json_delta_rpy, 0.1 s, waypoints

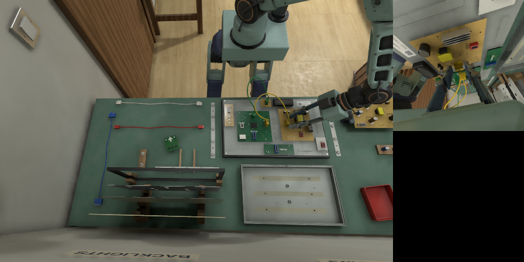R 364 196 70, 2 -59 -80, 100 3 1, 36. Base. Camera 732 -149 880, -36 -7 -93, -4 100 -5

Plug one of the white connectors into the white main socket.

{"arm": {"position": {"x": -0.5, "y": 17.3, "z": 25.8}, "rotation": {"roll": 0.1, "pitch": -0.1, "yaw": 0.1}}, "base": {"forward": 0.1, "left": 0.5, "turn_left": 0.0}}
